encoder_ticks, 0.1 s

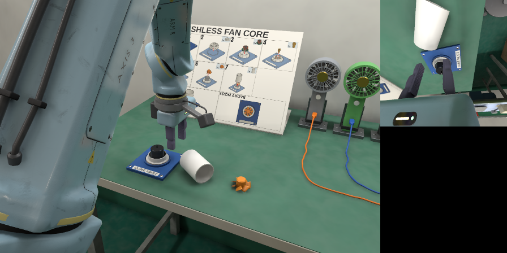R joints 7 32 25 110 -32 49 -73, 526 99 80, 1 1 -100, -100 1 -1, 40. Torso joints 429. Camera 23 -191 421, 80 39 -46, 44 -90 0
2123,2412,2332,3295,1684,2606,1216,40,429

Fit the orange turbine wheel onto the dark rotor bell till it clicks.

2205,2401,2333,3315,1690,2595,1141,34,429
